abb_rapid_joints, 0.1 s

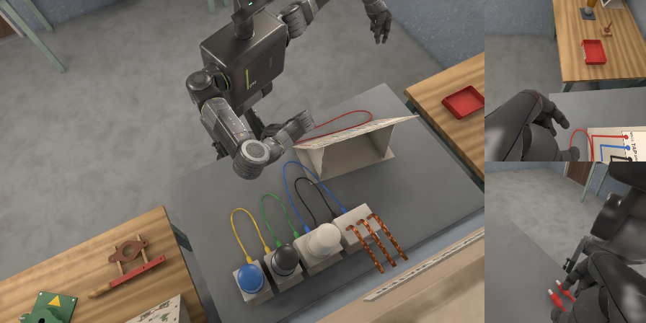R joints 94 15 -115 113 -62 87 91, 230 -109 959, 10 -35 -93, -99 -12 -6, 16, tips 15 25 124, 15 69 125, 7 43 74, -10 40 66, -21 39 60. L joints 126 108 -84 134 -93 102 -56, 288 430 1204, 53 -46 -71, -13 -88 46, 16, tips 15 -25 124, 16 -69 126, 7 -43 74, -10 -40 66, -21 -39 59. Torso joints 368. Base. Camera 629 -528 2089, -34 24 -91, 67 74 -6
T_ROB_R: MoveAbsJ [94.4,15.2,-115.1,113.0,-61.8,86.6,90.8], vmax, fine, tool0;
T_ROB_R: g_MoveTo 15.6;
T_ROB_R: Set_thumb [14.9,25.3,124.0];
T_ROB_R: Set_index [14.9,68.6,125.2];
T_ROB_R: Set_middle [6.6,43.3,74.2];
T_ROB_R: Set_ring [-9.8,40.3,66.2];
T_ROB_R: Set_little [-21.4,38.8,59.7];
T_ROB_L: MoveAbsJ [125.6,107.6,-84.3,134.3,-92.6,102.3,-55.5], vmax, fine, tool0;
T_ROB_L: g_MoveTo 16.0;
T_ROB_L: Set_thumb [14.9,-24.9,124.2];
T_ROB_L: Set_index [15.5,-68.8,125.9];
T_ROB_L: Set_middle [6.6,-43.2,73.6];
T_ROB_L: Set_ring [-10.1,-40.2,66.3];
T_ROB_L: Set_little [-21.3,-39.2,59.2];
Set_torso [368.2];
Set_base [0.0,0.0,0.0];

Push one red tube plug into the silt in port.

T_ROB_R: MoveAbsJ [91.0,6.8,-118.5,111.3,-63.0,82.0,105.3], vmax, fine, tool0;
T_ROB_R: g_MoveTo 15.4;
T_ROB_R: Set_thumb [15.0,25.5,124.0];
T_ROB_R: Set_index [15.0,67.7,125.1];
T_ROB_R: Set_middle [6.5,43.5,74.5];
T_ROB_R: Set_ring [-9.9,40.6,66.0];
T_ROB_R: Set_little [-21.2,38.7,59.8];
T_ROB_L: g_MoveTo 16.1;
T_ROB_L: Set_thumb [15.0,-24.5,124.4];
T_ROB_L: Set_index [15.9,-69.6,125.9];
T_ROB_L: Set_middle [6.5,-43.2,73.8];
T_ROB_L: Set_ring [-10.3,-39.9,66.0];
T_ROB_L: Set_little [-21.0,-39.3,59.3];
Set_base [0.2,0.0,0.0];
